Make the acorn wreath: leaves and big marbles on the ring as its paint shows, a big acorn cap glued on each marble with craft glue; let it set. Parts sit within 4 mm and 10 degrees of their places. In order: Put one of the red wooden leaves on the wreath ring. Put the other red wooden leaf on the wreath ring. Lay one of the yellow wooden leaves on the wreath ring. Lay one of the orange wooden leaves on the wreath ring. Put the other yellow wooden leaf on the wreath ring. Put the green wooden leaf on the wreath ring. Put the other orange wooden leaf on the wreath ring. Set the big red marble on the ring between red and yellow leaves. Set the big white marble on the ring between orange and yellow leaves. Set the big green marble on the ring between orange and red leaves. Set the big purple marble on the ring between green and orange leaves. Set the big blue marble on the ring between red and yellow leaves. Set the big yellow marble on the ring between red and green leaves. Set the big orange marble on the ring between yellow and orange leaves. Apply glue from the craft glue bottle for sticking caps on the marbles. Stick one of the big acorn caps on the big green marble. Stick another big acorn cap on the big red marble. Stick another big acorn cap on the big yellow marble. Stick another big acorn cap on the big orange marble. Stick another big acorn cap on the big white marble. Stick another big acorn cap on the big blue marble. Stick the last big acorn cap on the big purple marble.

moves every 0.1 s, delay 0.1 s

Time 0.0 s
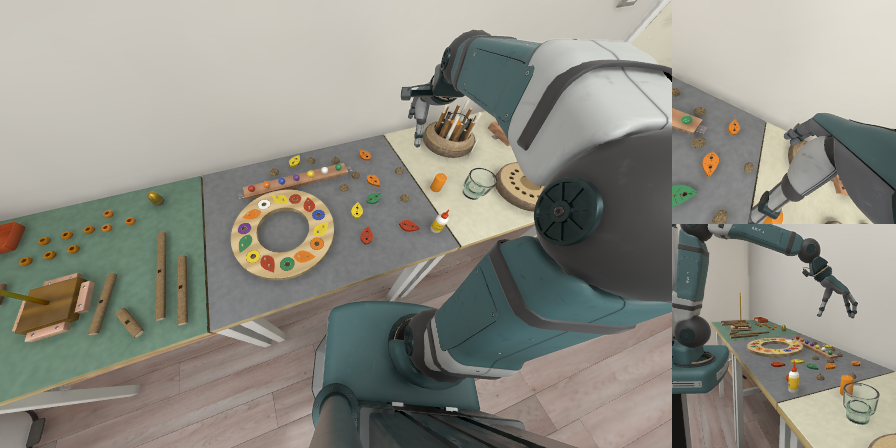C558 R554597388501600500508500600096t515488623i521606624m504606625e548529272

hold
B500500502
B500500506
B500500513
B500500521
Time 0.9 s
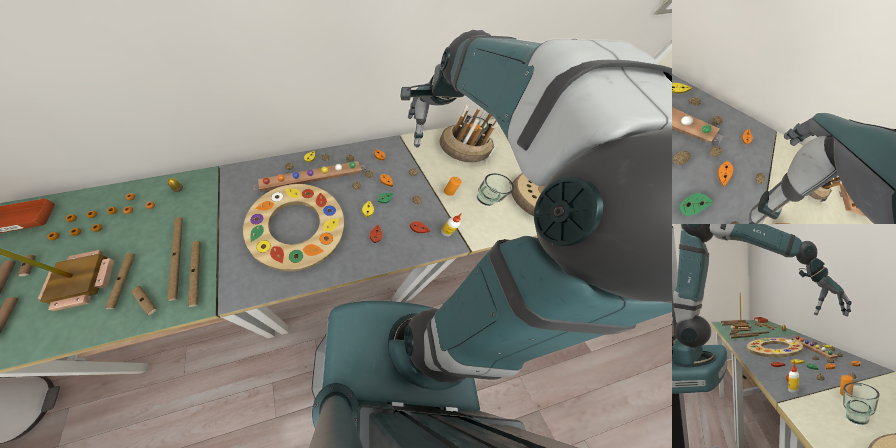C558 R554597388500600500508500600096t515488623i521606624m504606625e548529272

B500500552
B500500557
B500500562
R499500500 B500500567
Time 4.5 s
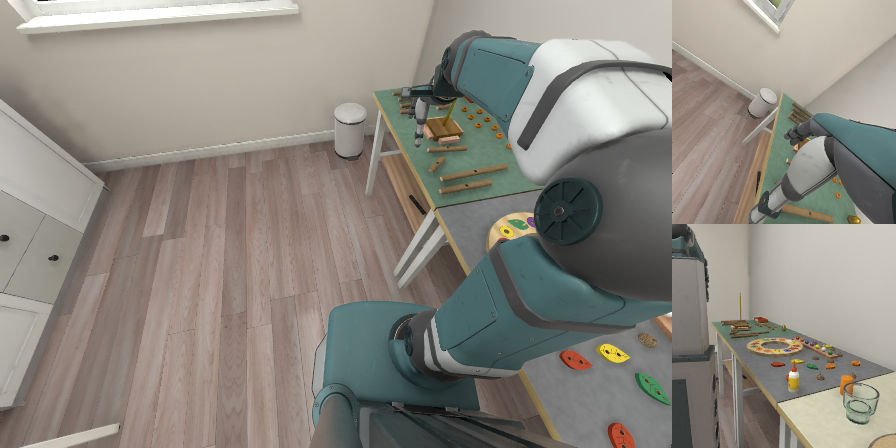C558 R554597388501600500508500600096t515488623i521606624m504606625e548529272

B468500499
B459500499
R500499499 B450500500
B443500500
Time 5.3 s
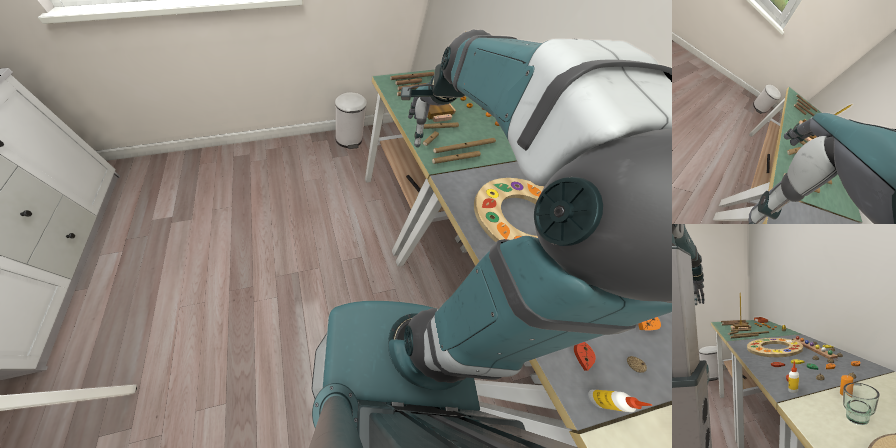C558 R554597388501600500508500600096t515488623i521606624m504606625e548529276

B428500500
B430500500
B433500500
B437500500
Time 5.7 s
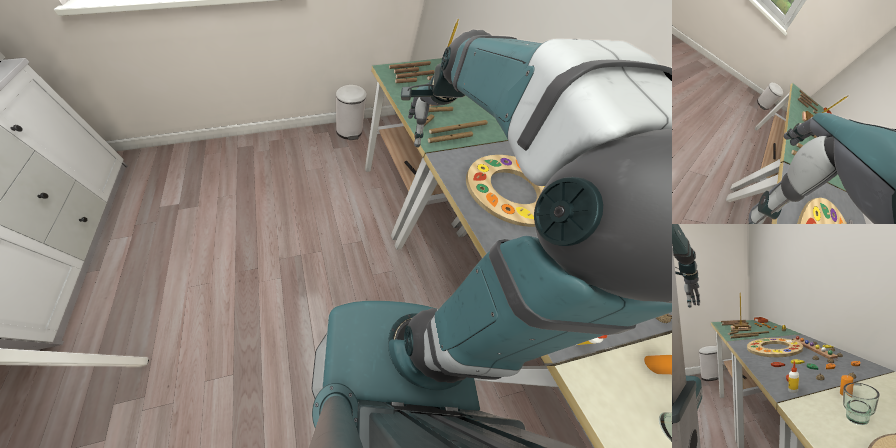C558 R554597388501600500508500600096t515488623i521606624m504606625e548529275

B443500500
B451500499
B459500499
B468500500
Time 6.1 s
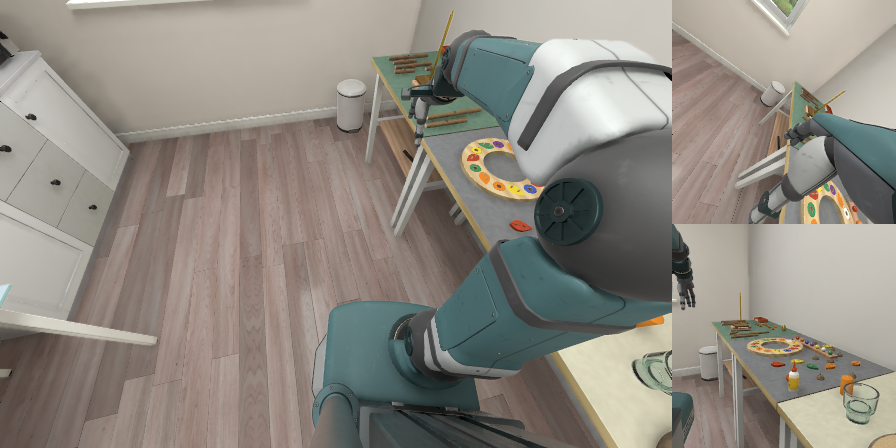C558 R554597388501600500508500600096t515488623i521606624m504606625e548529274

B478500500
B489500500
hold
hold
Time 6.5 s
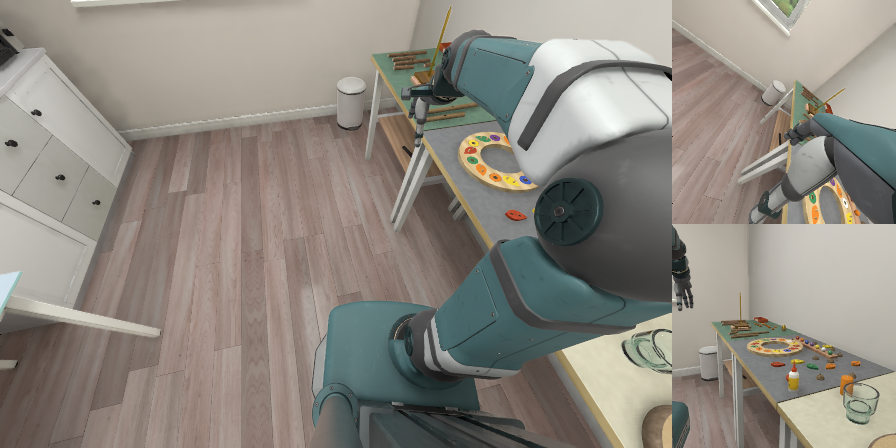C558 R554597388501600500508500600096t515488623i521606624m504606625e548529272

hold
hold
hold
Ri499500500m500491500
Ri497500500m500470494
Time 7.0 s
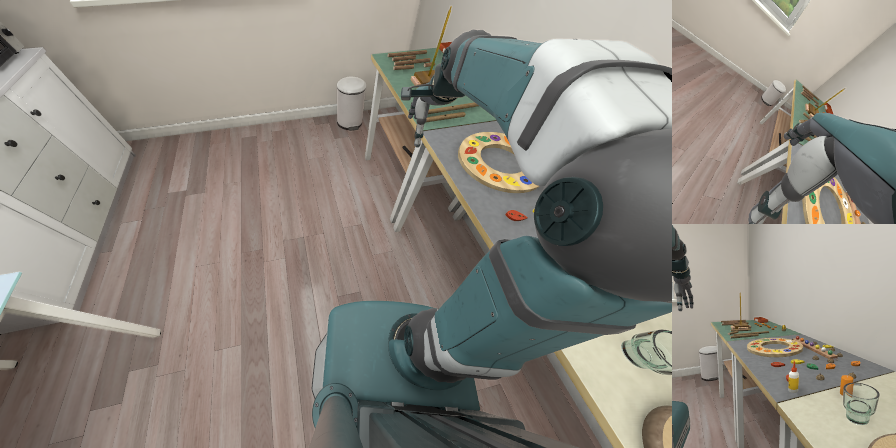C558 R554597388501600500508500600096t515488623i521606624m504606625e548529272

Ri495500500m501447474
Ri495500500m502449453
Rm502469457
Rm501490474
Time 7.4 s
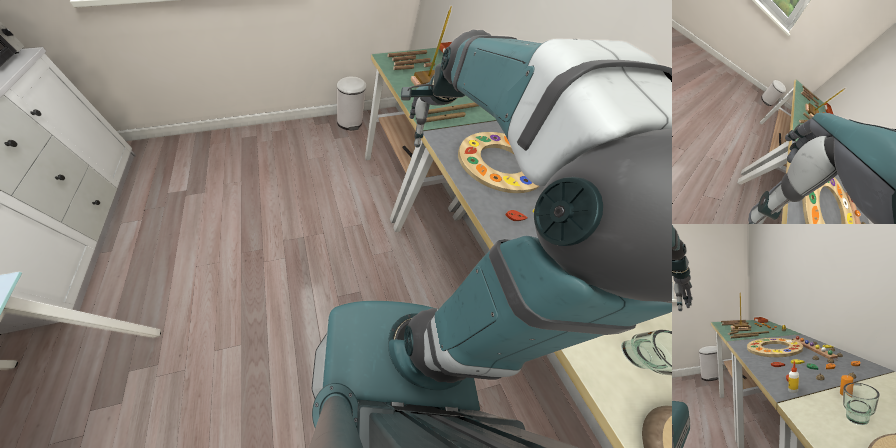C558 R554597388501600500508500600076t515488623i517605624m505554601e548529272

hold
hold
hold
R508504497500501500500t500505502i500490502
R517509494500503499500t500511502i500483502
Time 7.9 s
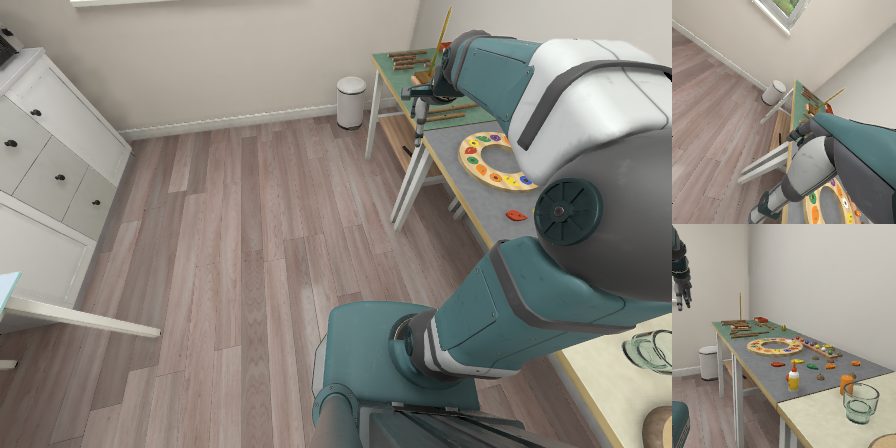C558 R554597388501600500508500600072t515488623i515605624m506544575e548529272

R528515491500505499500t500512501i500484501
R537519488500506498500t500512500i500489500
R544523486500507497500i500490500
R548524484500507497500i500495500
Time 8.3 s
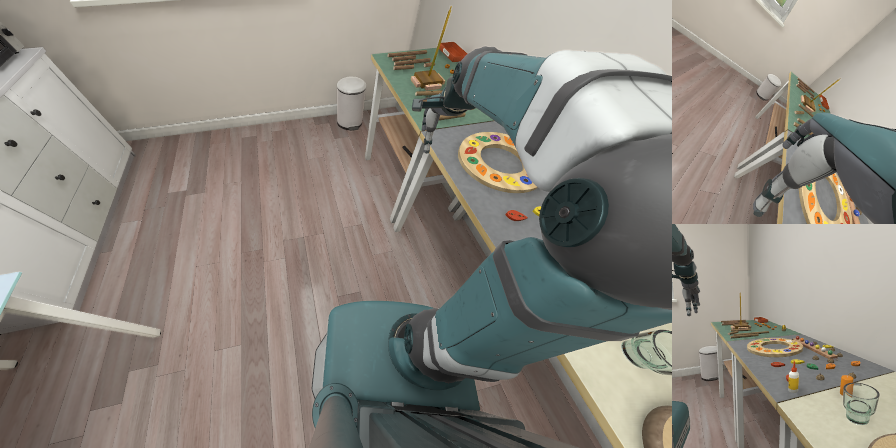C558 R564602385502600500514500599051t515500626i515588625m506544575e549529271

R549525484499508497500t500503498i500496500
R549525484499508497500t500509500i500498500
R550525484499508497500t500507500i500491499m500500499
R550525483499508497500t500503500i500499500
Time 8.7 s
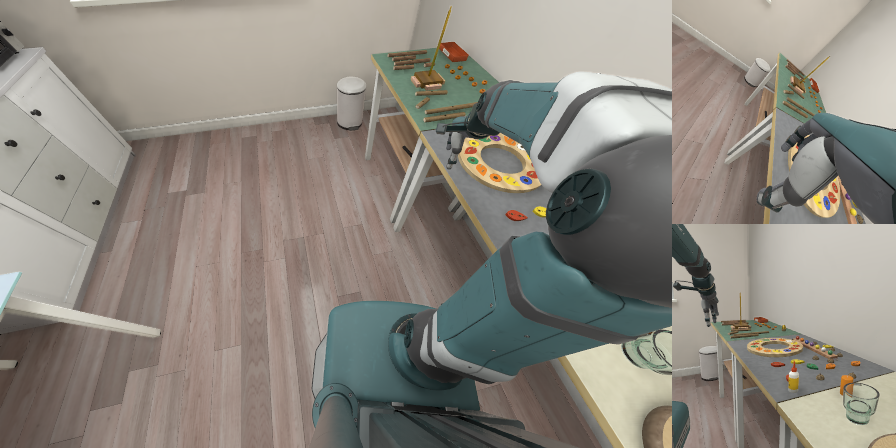C558 R583613379506600499525500597041t515507624i515581626m506544575e551529272

R550525483499508497500i500499500
R550525484499508497500t500502500i500504500
R551525484499508497500
R550525483499508497500
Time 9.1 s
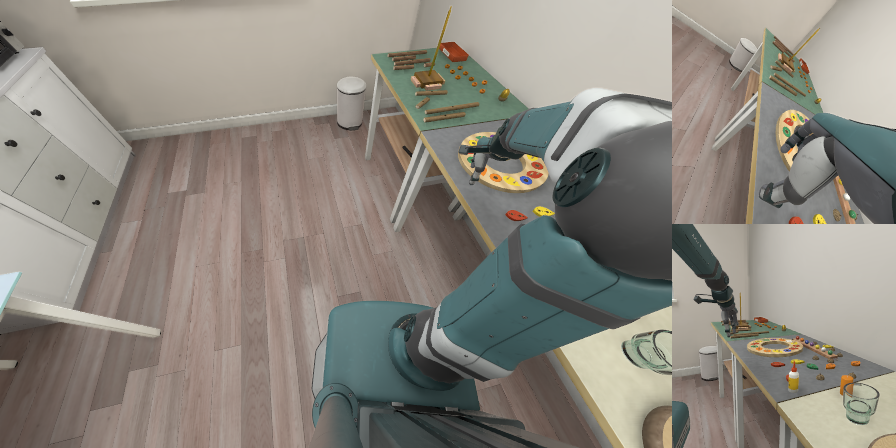C558 R603623372509600497536500593036t515511625i515579625m506544574e555530276

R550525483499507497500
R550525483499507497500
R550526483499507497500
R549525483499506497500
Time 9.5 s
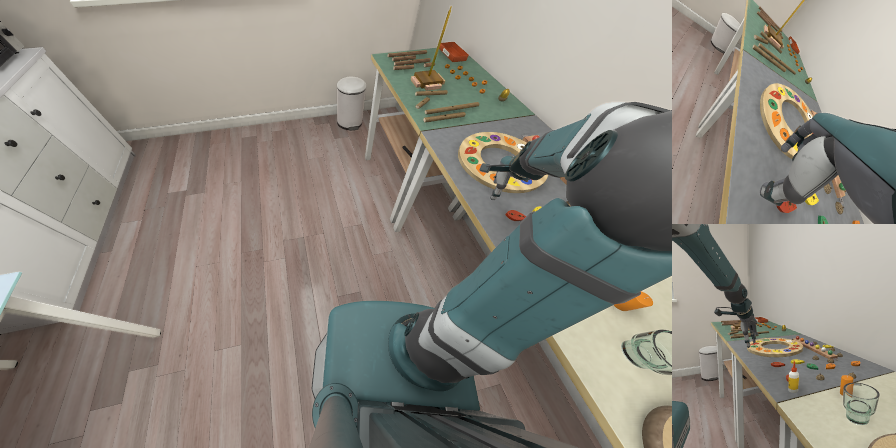C558 R623633366512599494545500589034t515513625i515580625m506544574e562533282

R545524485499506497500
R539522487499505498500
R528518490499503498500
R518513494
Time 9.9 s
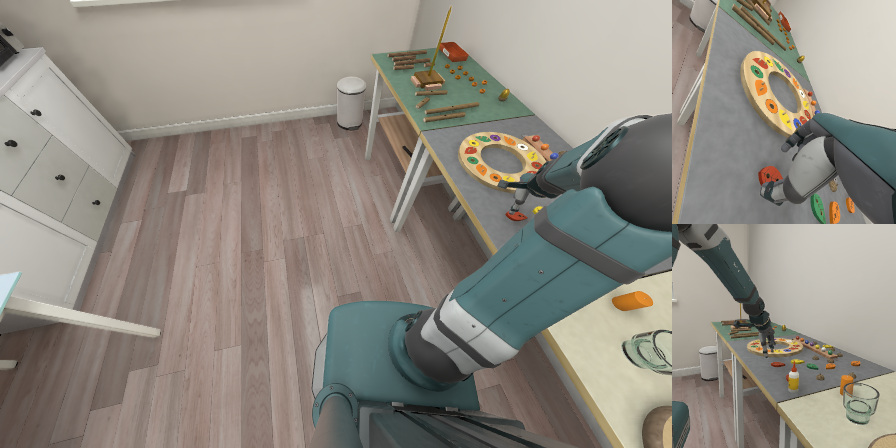C558 R641643360514599491553500585034t515513625i515580625m506544574e572537288

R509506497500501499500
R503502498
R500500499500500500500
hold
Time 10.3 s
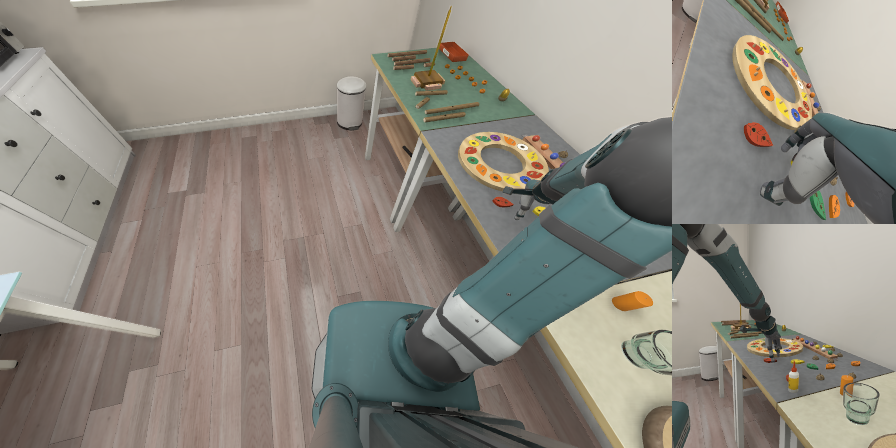C558 R645647358515598491554500584034t515513625i515580625m506544574e576539290

hold
R500494502
R498488505501501501500
R495489514502502503500
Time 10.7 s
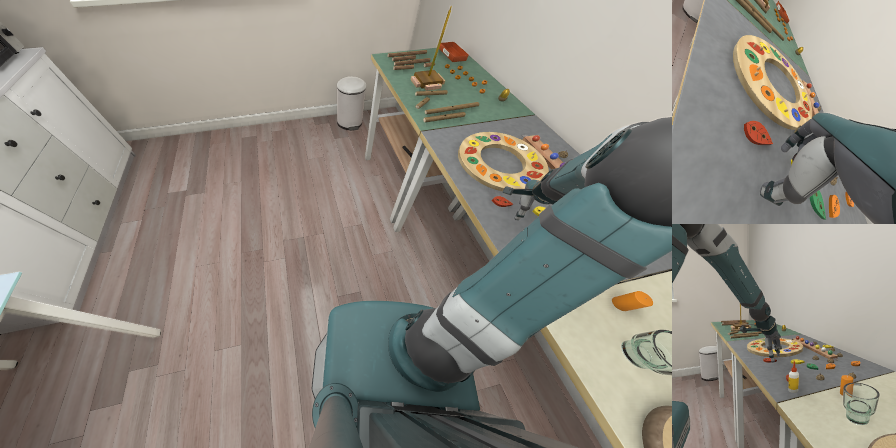C558 R645646358515598491554500584034t515513625i515580625m506544574e575538289

R492495523503503505500
R491501528504504506500
R491505526504504505500
R493507519503503504500
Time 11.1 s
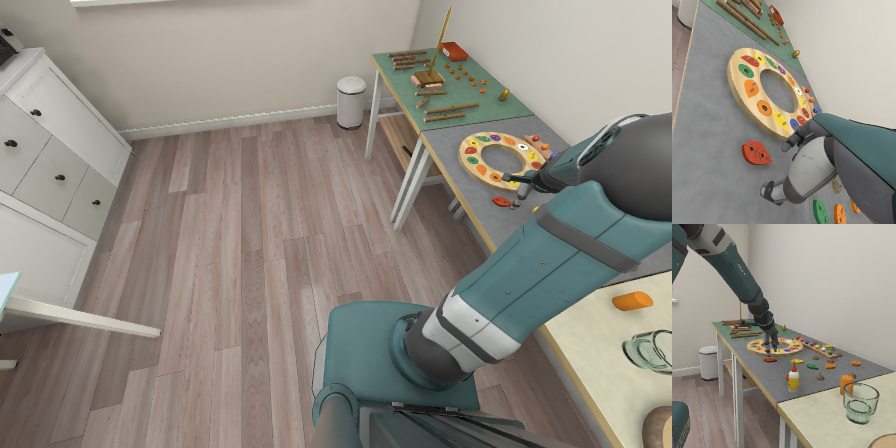C558 R642643367509599494558500582034t515513625i515580625m506544574e575539292

R496507511
R498505505501501501500
hold
hold
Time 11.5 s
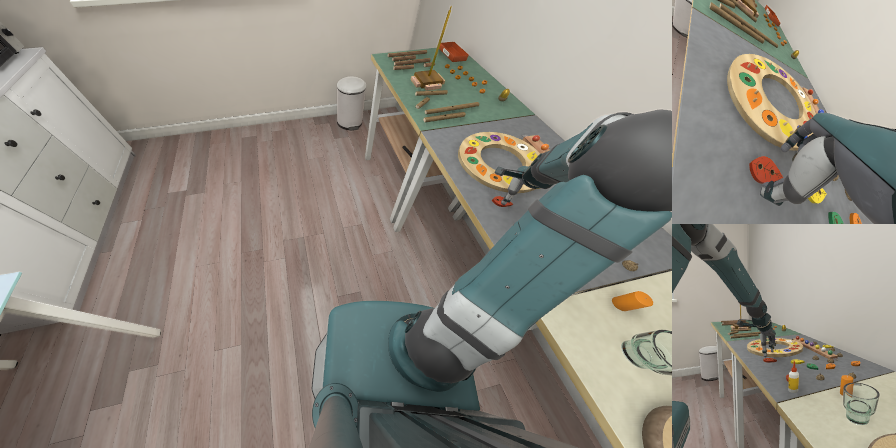C558 R640646372505600496560500580034t515513625i515580625m506544574e577541295

hold
R500506500500499500500
R500512500499499499500
R500514500
R500513499
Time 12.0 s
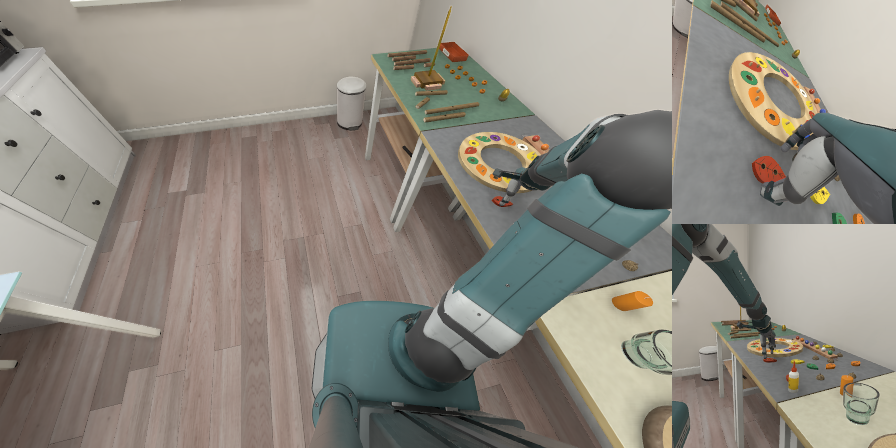C558 R640649372505600496559500580034t515513625i515580625m506544574e577542296

R500511499500500500500
R500509500
R500506500
hold
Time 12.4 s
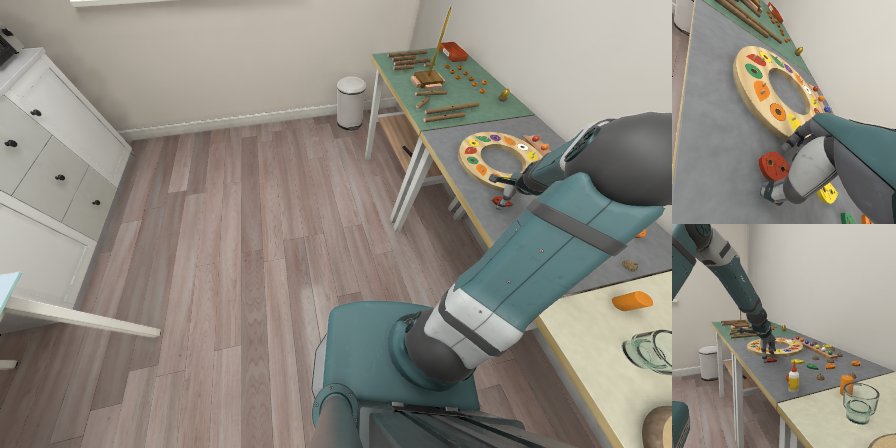C558 R640653372505600496559500581034t515513625i515580625m506544574e579544298

hold
Rt500505500i500495500
hold
R500501501
Rt500505500i500495500
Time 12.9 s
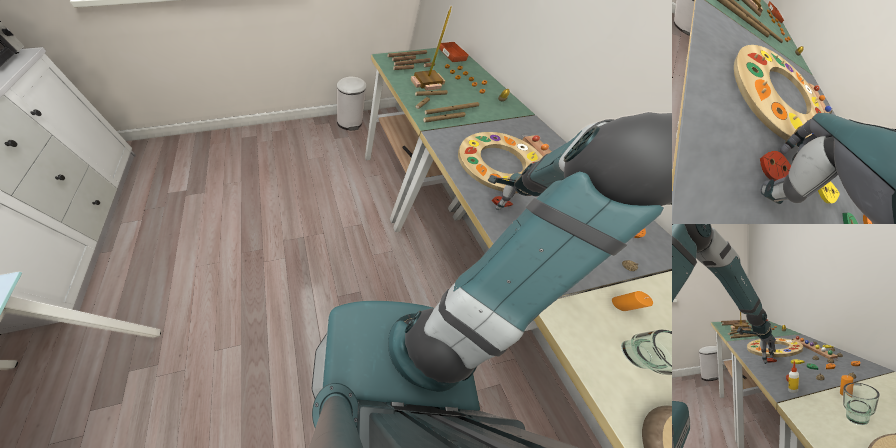C558 R640654372505600496559500581030t515515625i515577625m506544574e579544298

hold
Rt500505500i500496500
Rt500505500i500496500
Rt500505500i500496500
Rt500506499i500496500
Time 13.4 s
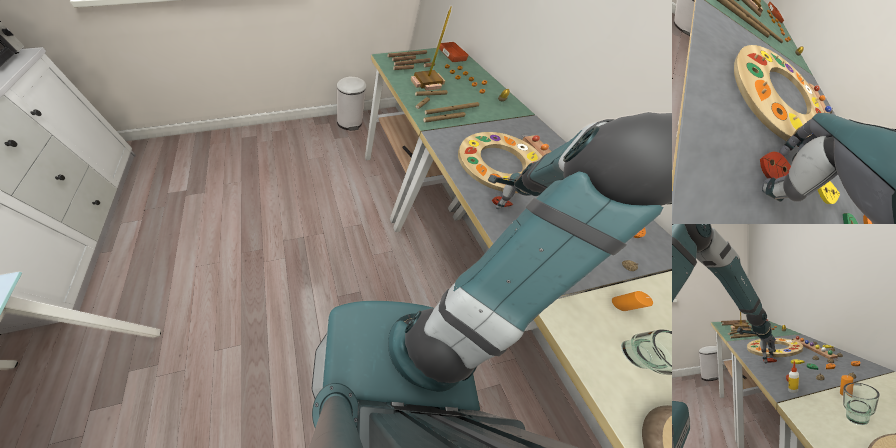C558 R640654372505600496559500581025t515518625i515572625m506544574e579544299

Rt500506499i499495500
Rt500503499i500498499
Rt501506499i501495499m500500499
Rt501510498i502491498m500500497
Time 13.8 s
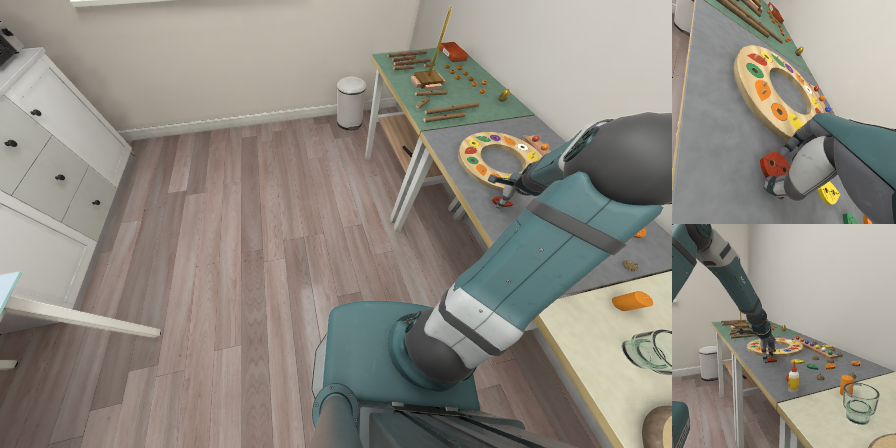C558 R640654373505600496559500581022t515520624i515570626m506544574e579544298

Rt501511498i501490498
Rm500500497
Rm500500497
Ri501490498m500500497
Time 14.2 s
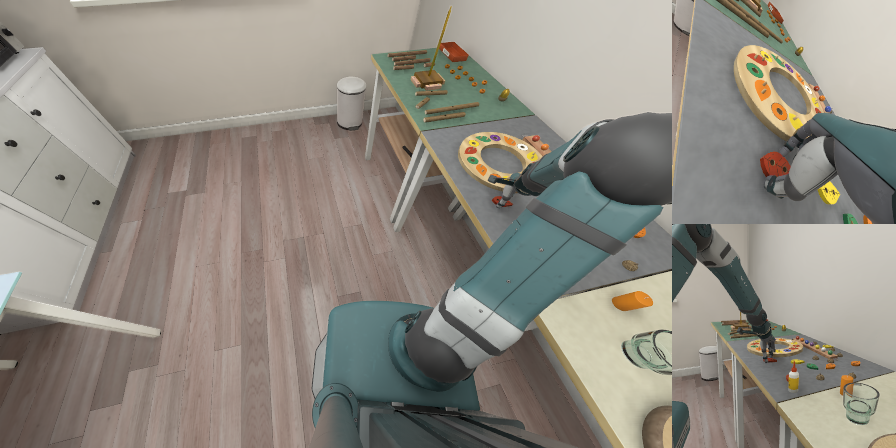C558 R641654372505600496559500581020t515522624i515570625m506544571e579544298

hold
Rm500500497
hold
hold
Rm500500497
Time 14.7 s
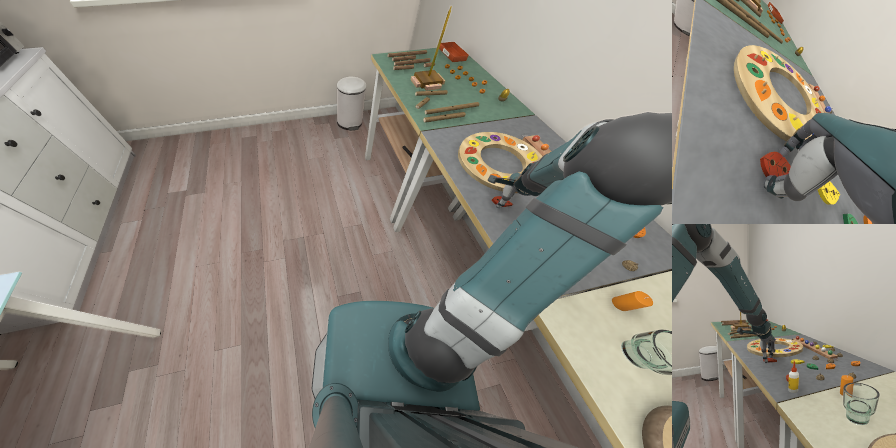C558 R640654373505600496559500581020t515522624i515570625m506544566e579544299

hold
hold
R500501500499497499500m500501499
R500501500498495497500
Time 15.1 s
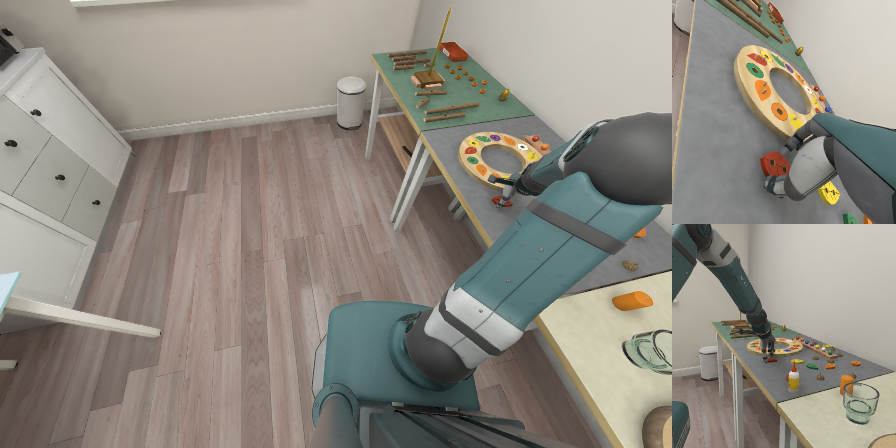C558 R640654373506600496559500581020t515522624i515570625m506544563e579544299

R499501500497492495500
R498501500496489493500
R498501500495487492500
R498501500495486491500
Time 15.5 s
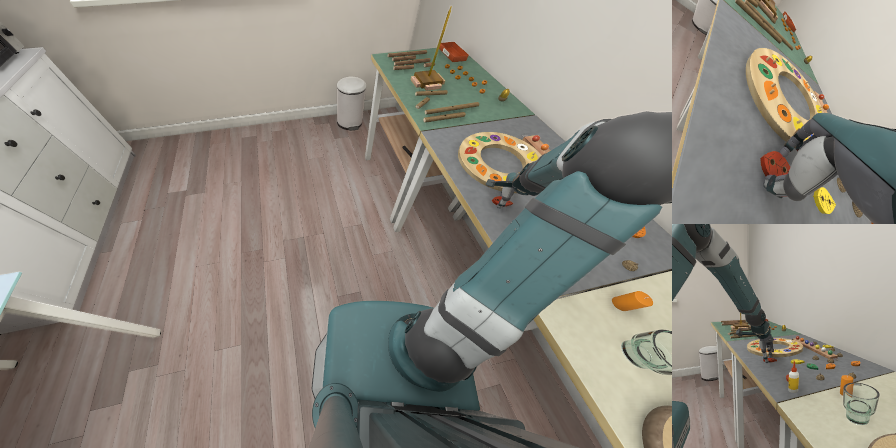C558 R640654372514599493548499588021t516522624i515570625m506545563e579544299

R498501501496486490500t499509499i502489498
R497502501496486489500
R497502500496486489500
R498502500497487489500
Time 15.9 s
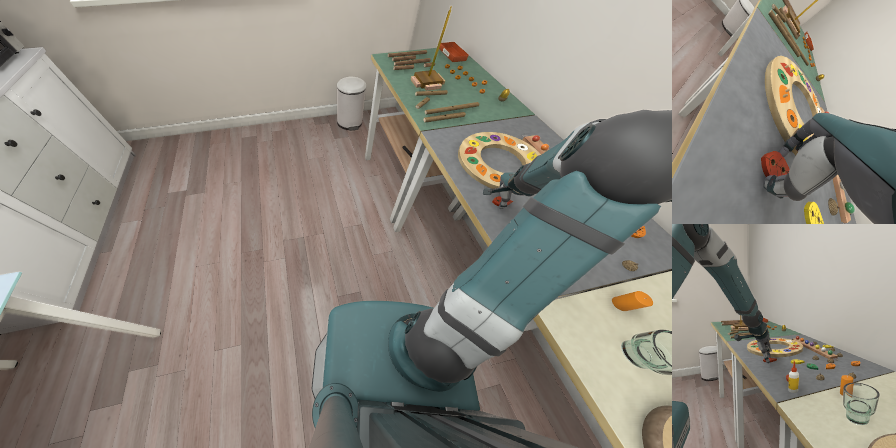C558 R640654372530595491530500595021t515521624i516570625m506545563e578543299

R498502500498488489500
R498502500498490490500t500508499i500493499
R498502500498492493500t500503500i500498500
R499502500499495495500t500499500i500501500
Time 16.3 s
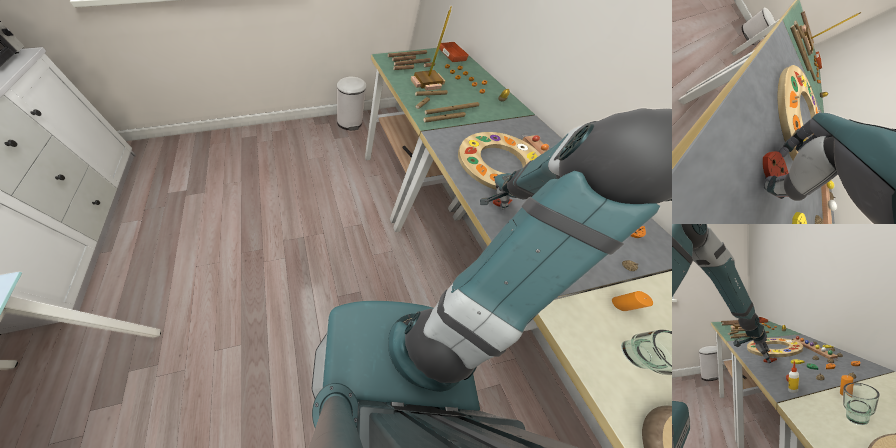C558 R640654372544589494515499599021t514521624i516570625m506545563e577543298

Rt501497500i501503500
Rt501497500i501504500
hold
Rt501506499i500497499m500499511
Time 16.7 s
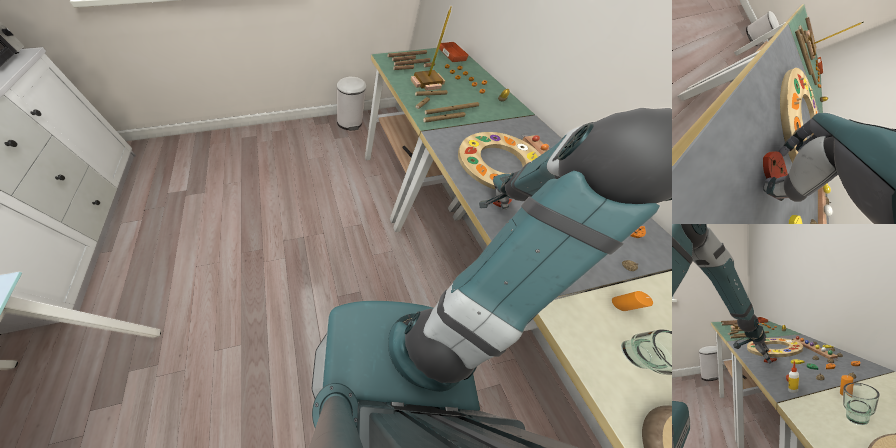C558 R640654372547588495512499599025t514519625i516572625m506545563e577543298

Rt501510499i500492499m500499509
Rt501514498i500489498m500500503
Rt502511498m500500497
Ri501490498
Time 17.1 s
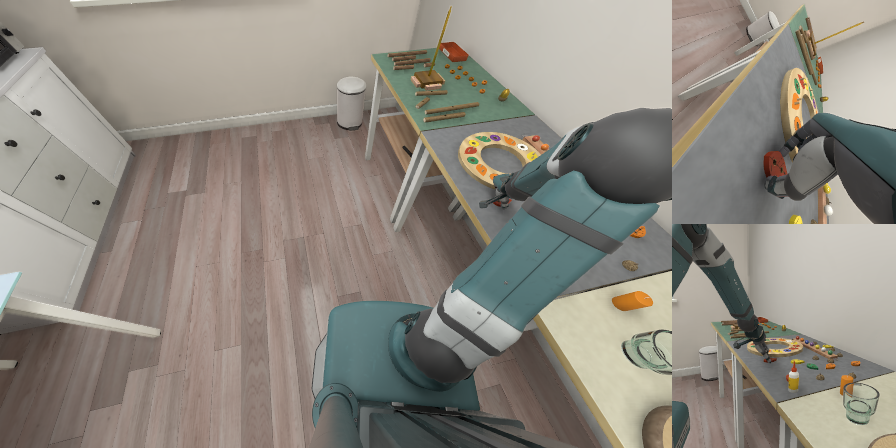C558 R640654372547588495512499599020t514522624i515570625m506544570e577543298

Rt502510498m500500497
Rm500500497
hold
R500500500m500500497
hold
R499498500t501508499i501491499m500501498
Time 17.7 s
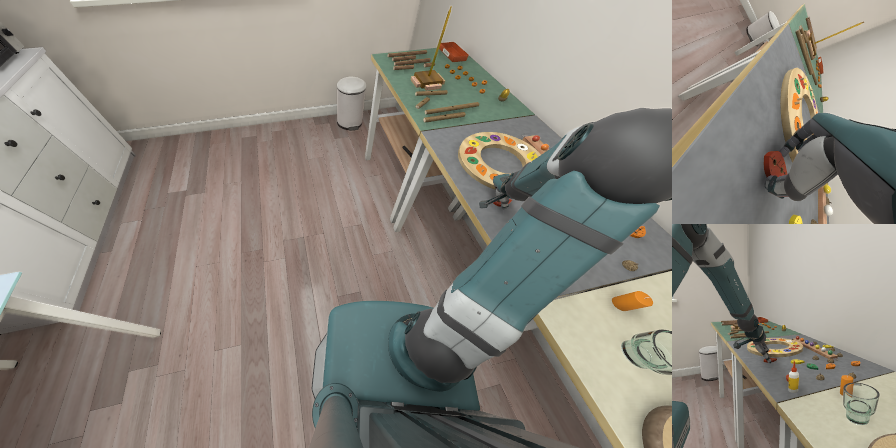C558 R640654372547588495512500599020t514522624i515570625m506544565e577543298

R499494500
R501488502m500501499
R504482503i501491498
R513478509
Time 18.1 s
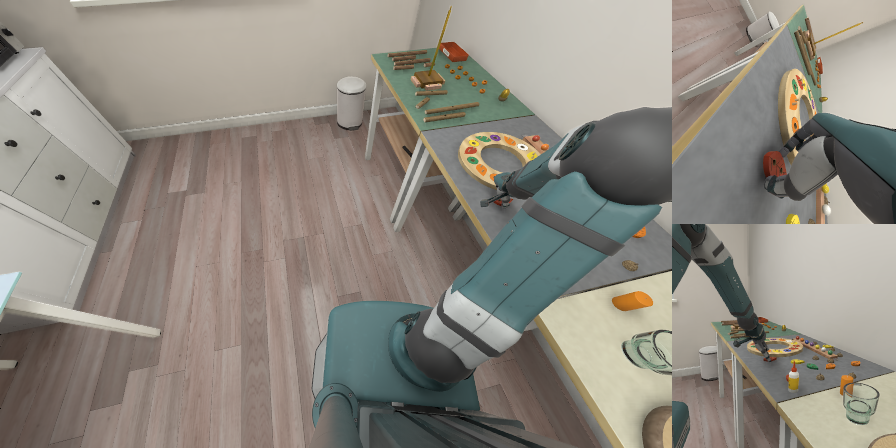C558 R640651372547588495512500599021t515521624i515570626m506545563e576542297

R525476518500501500500t500510498
R536482526500502500500
R543489531500502500500t501511498i502491498
R545495533500502500500t501511498
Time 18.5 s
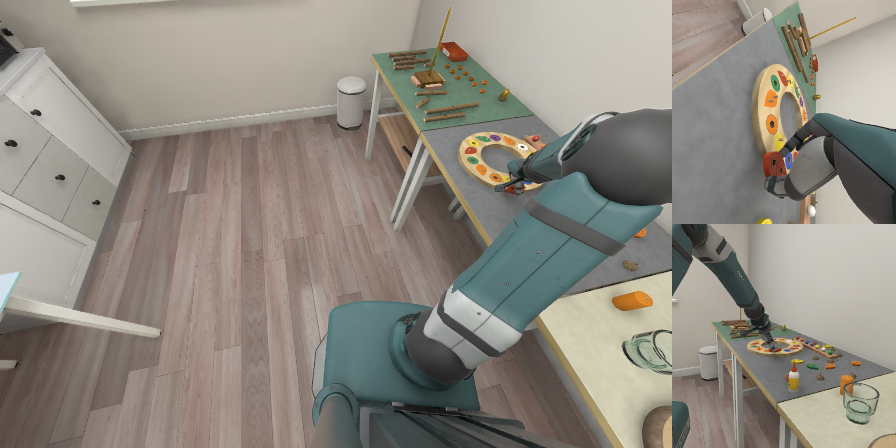C558 R649643379547588494514500599021t514521624i515570625m506545562e578543298

R546498534501502500500
R544501533501502499500i501490498
R541503530
R532505524501501499500
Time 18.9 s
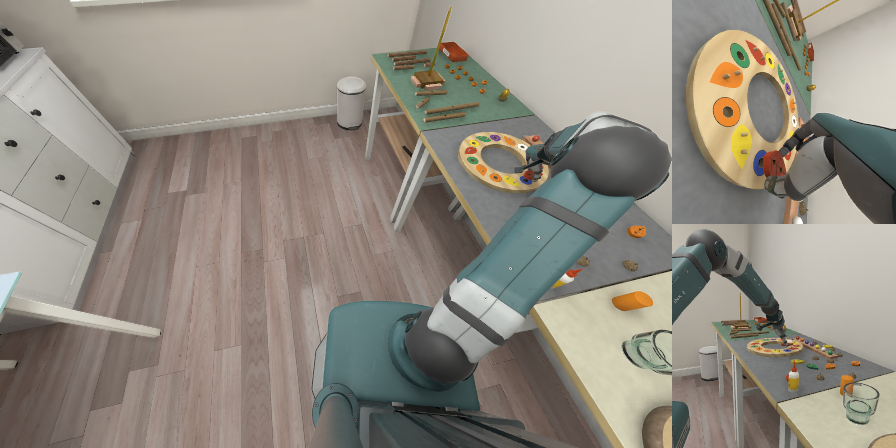C558 R668641393547588492517500599021t514522624i516570625m506545562e589556308

R521507516
R511507508
hold
hold
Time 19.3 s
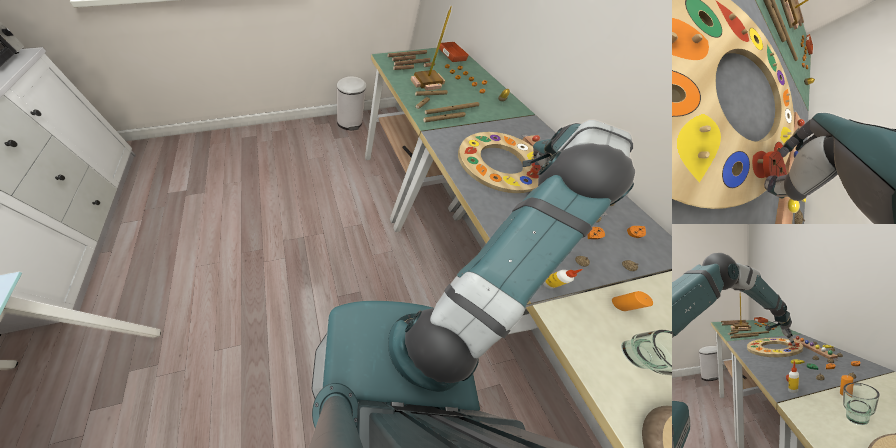C558 R677644400547588492518500598021t514522624i516570625m506545562e595566314

R499500500
R499500500500500500500
R500501500
R499502500501499499500
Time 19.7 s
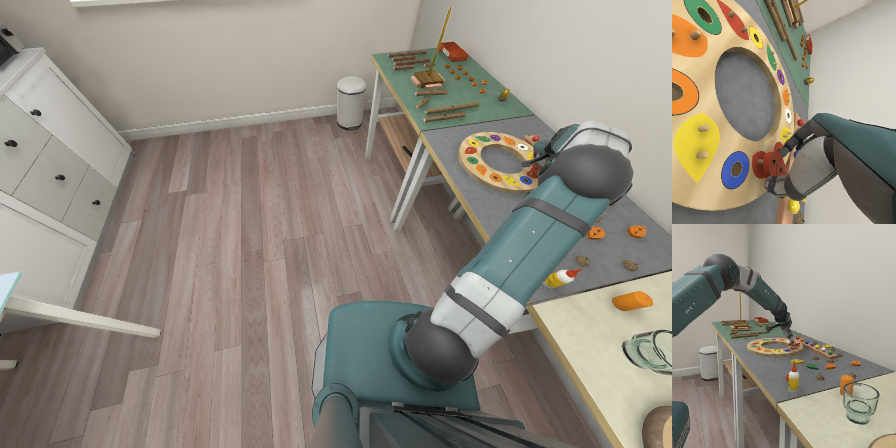C558 R677644400547588492518499598021t514522624i516570625m506545562e595566314

R499503501501499498500
R499503501501499497500
R499504500
R499505500
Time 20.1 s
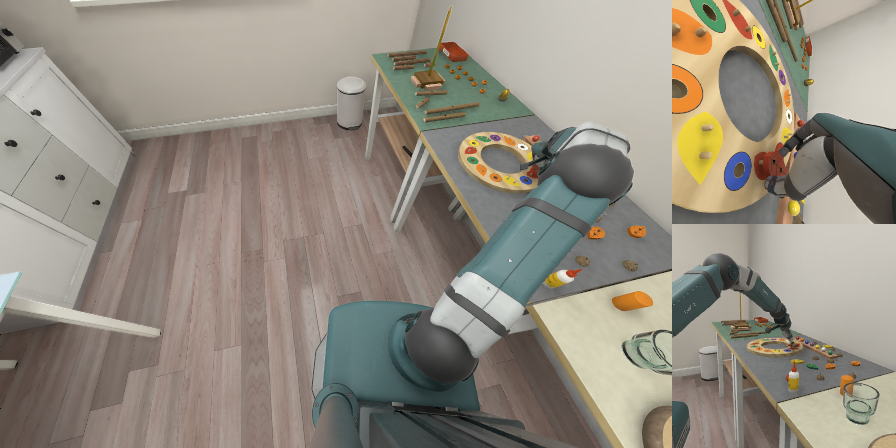C558 R677646400550587494516498599021t514522624i516570625m506545562e595566314

R500505500
R500505500500500500500
R500504500
hold
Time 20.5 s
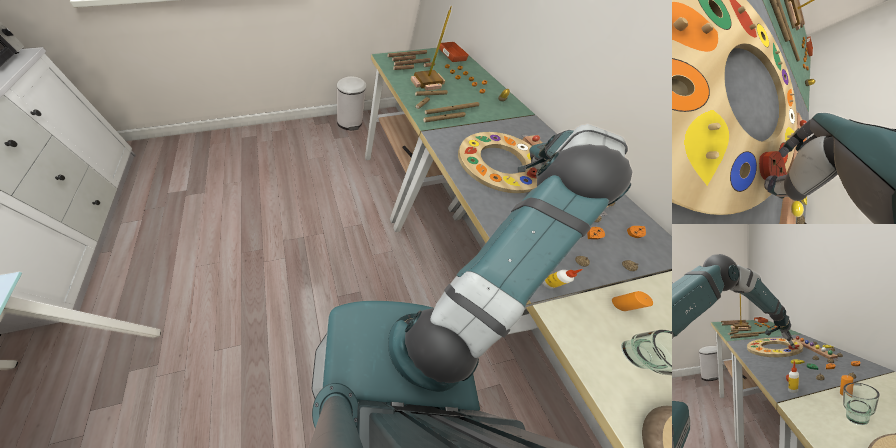C558 R677648400550586494516497599021t514522624i516570625m506545562e595566314

hold
hold
R500501500t500505499i500495499
R500503500t499500500i500499500
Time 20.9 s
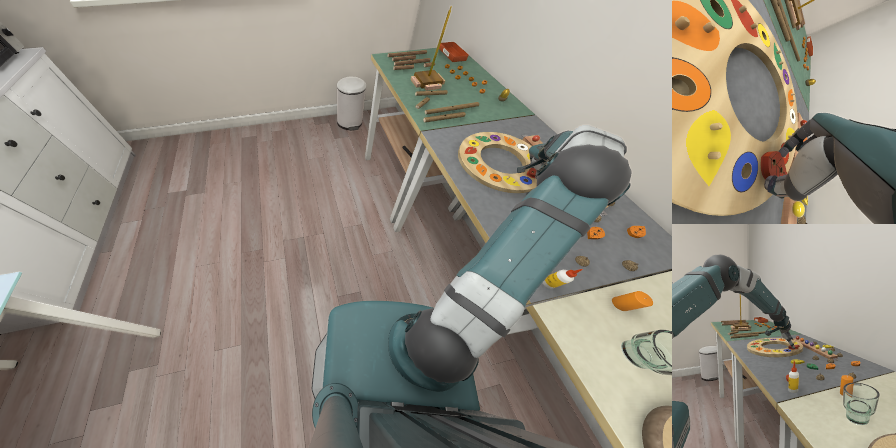C558 R677648400550586494516497599021t514522624i516570625m506545562e595566314

R500503500t500498500i500502500
Rt500496500i500504500
Rt501493500i500509500m500499503
Rt501495500m500499507
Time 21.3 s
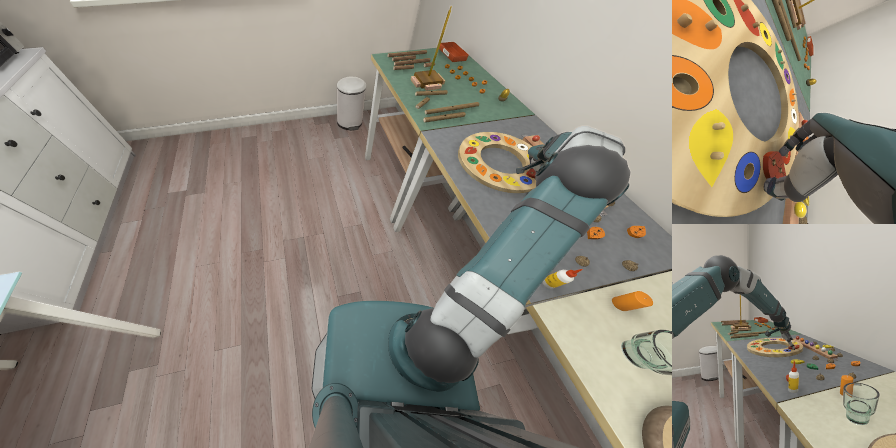C558 R677649400550586494516497599026t514518624i516573626m506545563e595567315

Ri500505500m500499509
Ri500501500
R500498500m500500505
R499491497
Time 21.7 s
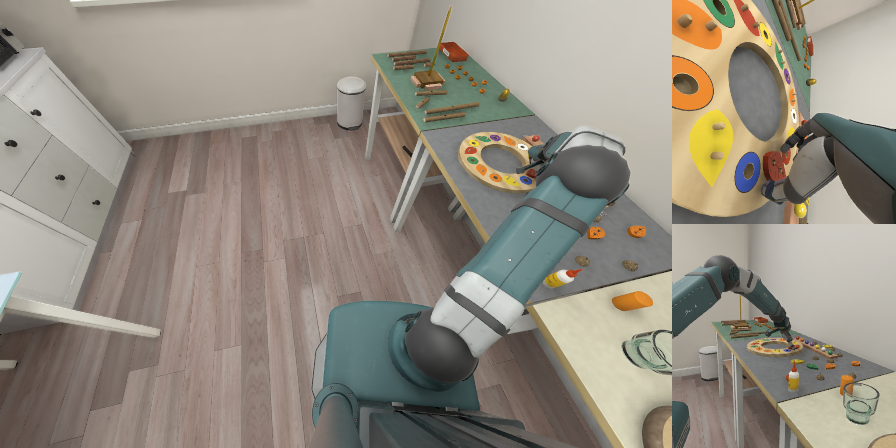C558 R677649400550586494516497599032t515514624i516579626m506543572e595567315

R498483492501501500500m500500502
R494480478503503500500t500501500
R491482463504505500500
R488488450505507500500
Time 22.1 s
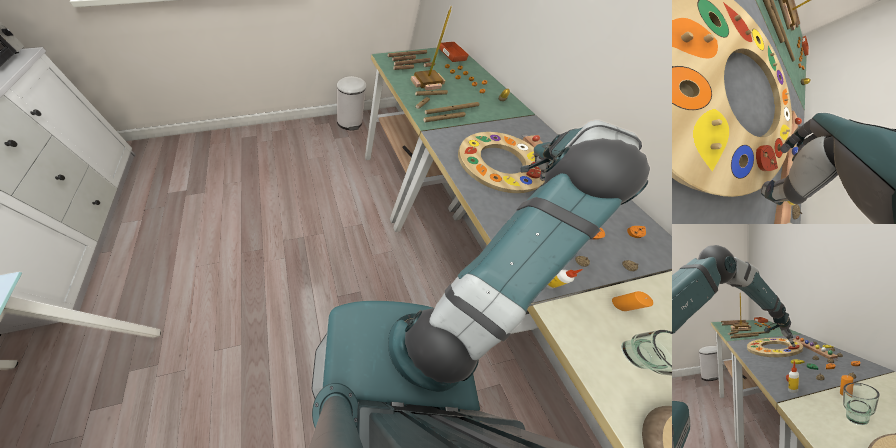C558 R675643394550586495519495598032t515514624i516579626m506543574e593561311

R486494445506508500500t500499500i499501500
R486498444507509500500
R486500443506509500500i500501500
R486501442506509500500
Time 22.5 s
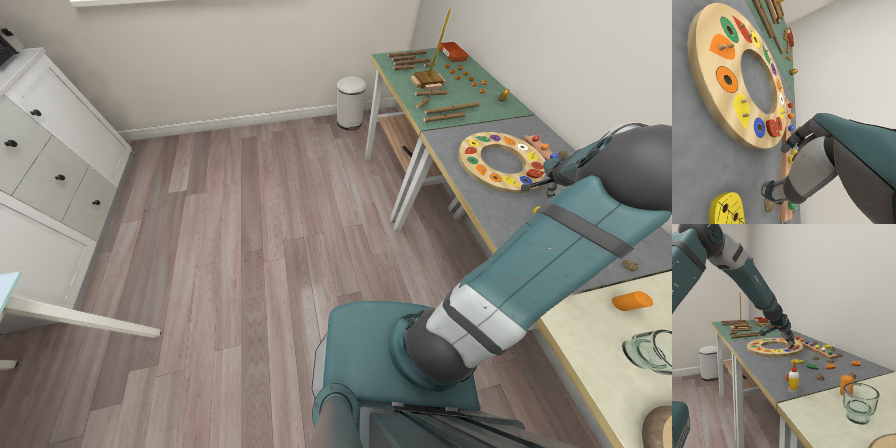C558 R670640373550586497531486594032t515514624i515580626m506543574e586547298

R487500442506510499500
R487500442506510499500
R487500443506511500500
R487501443506511499500
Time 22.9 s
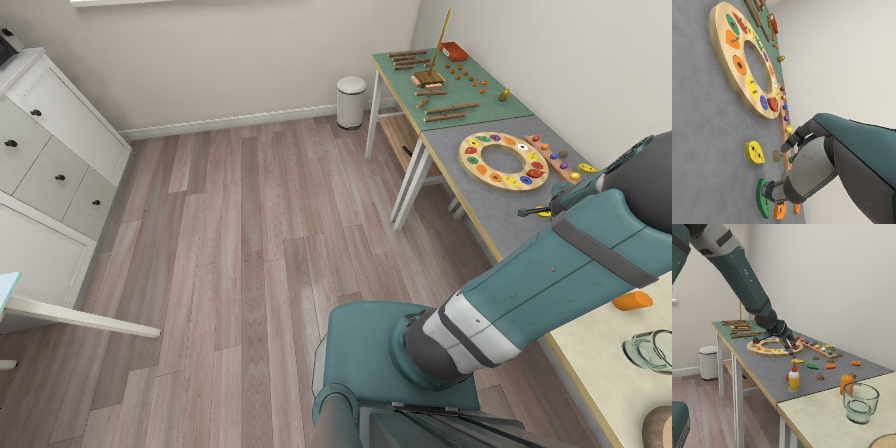C558 R663640349551586498543477587033t515514624i515580626m506543574e578539287

R487501443506511499500
R488503447506511499500
R490505453505510499500
R494508466503508499500
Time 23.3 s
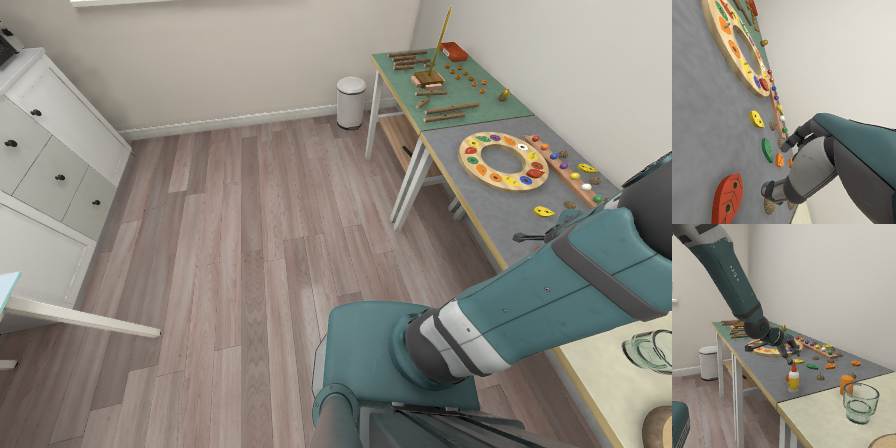C558 R657641328552585498555468577033t515514624i515580626m506543574e571534277

R497508479502505500500
R500507490
R501503496
hold
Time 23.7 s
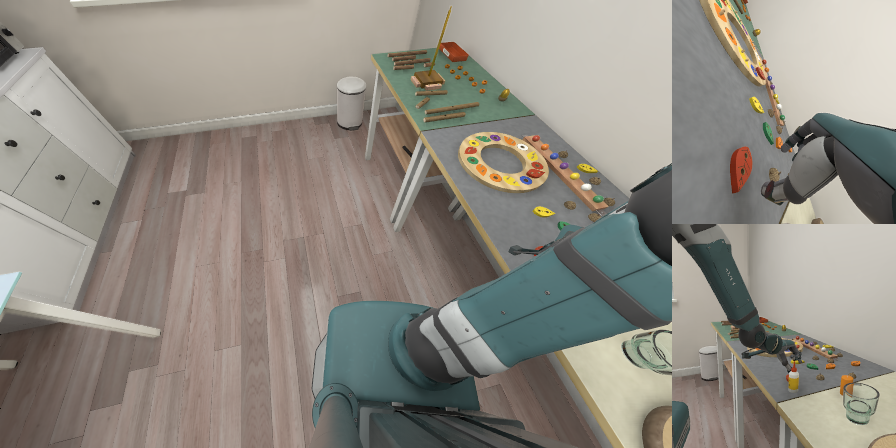C558 R656643320552585497559466573033t515514624i515580626m506543574e571533275

hold
R501508500
R501516500
R500519502
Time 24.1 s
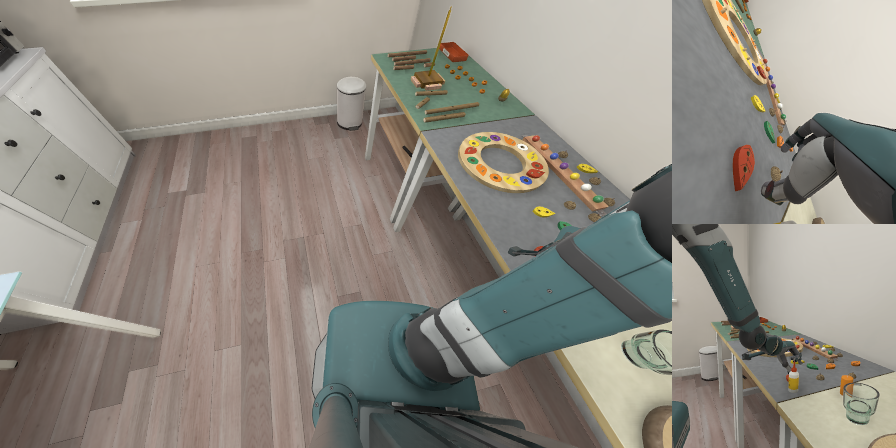C558 R656645320552585497560466573033t515514624i515580626m506543574e572534276

R497515504500499499500
R491509507500497499500
R487504509500496500500
R485500512500496500500
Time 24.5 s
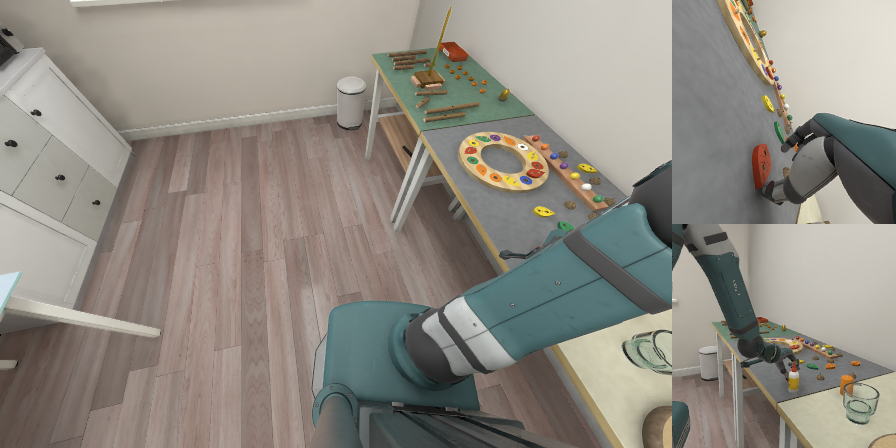C558 R654651322553585498557466574033t514514624i515580626m506543574e577536279

R486500514500496500500t501499500
R488500515500496500500
R489500516500495500500
R491500517500496500500
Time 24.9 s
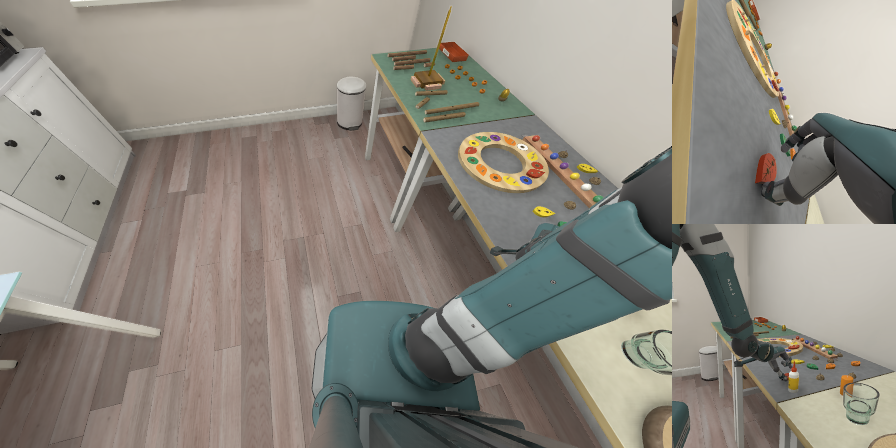C558 R649651327553585502553466578033t515514624i515580626m506543574e575536280

R493500518500496500500
R495500517500496500500
R497499515500497500500
R499492508t501499500
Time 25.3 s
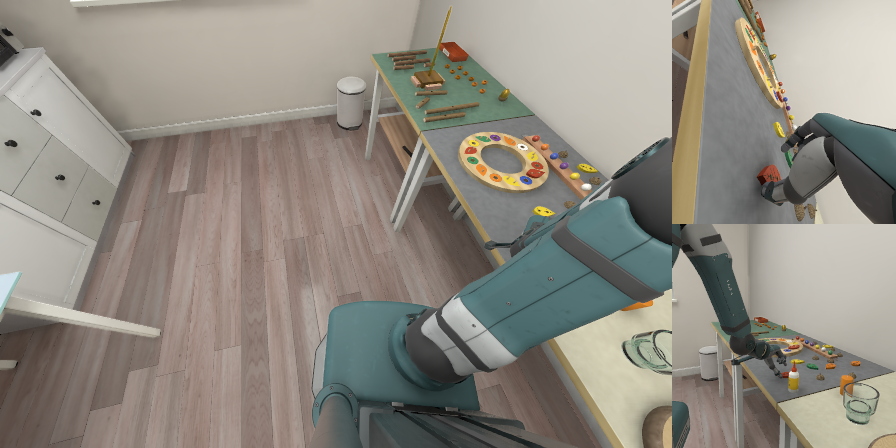C558 R646651334553585504548466581033t515513624i515580626m506543574e575536282

R500486502498499501500t501500500
R501486498493497501500
R504491498488495501500
R506495498485493501500
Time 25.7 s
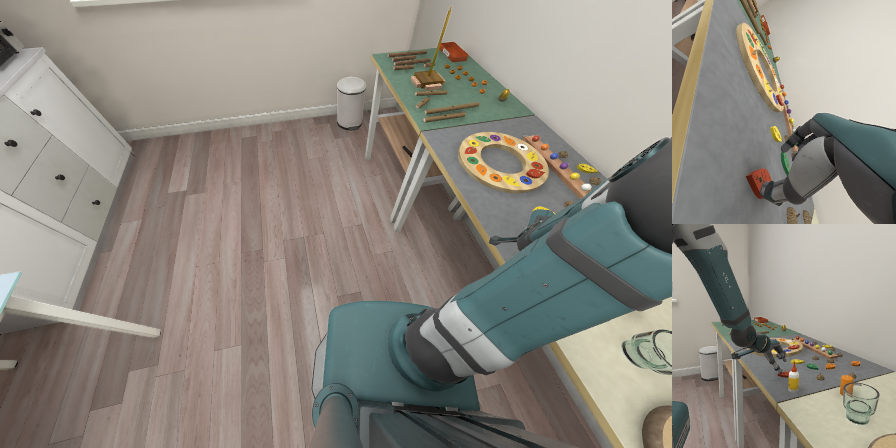C558 R647646335552585501546472584034t516513624i515580626m506543574e571534280

R506497497484492501500
R505499497485492501500
R505500498487493502500
R503503498490495502500
